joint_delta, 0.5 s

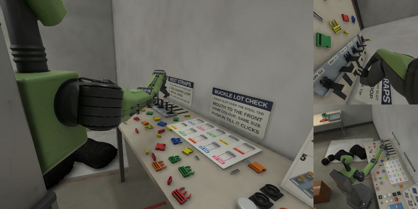R joints 73 -1 36 -56 -57, 840 -177 152, 45 -49 -75, 74 68 0, 17, tips 15 25 124, 14 69 125, 7 45 63, -10 42 56. Torso joints 571. Base. Camera -239 -392 439, 92 24 -32, 26 -96 1

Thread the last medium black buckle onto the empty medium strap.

R505500488507500485t502523493i503478493m500500500r500499501 B521500507
